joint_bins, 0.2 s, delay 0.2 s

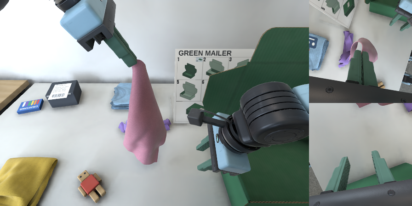R joints 140 46 -107 134 87 -64 4, 409 -121 920, 20 24 -95, 98 -12 18, 40. L joints 137 32 -73 101 106 -83 -12, 497 49 1142, 21 -46 -86, -98 -11 -18, 1. Torso joints 367. Base. Head 0 41. Camera 212 0 1275, 75 0 -66, 0 -100 0

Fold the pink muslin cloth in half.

128 128 128 128 128 128 128 92 128 128 128 128 128 128 128 0 128 128 128 128 128 128
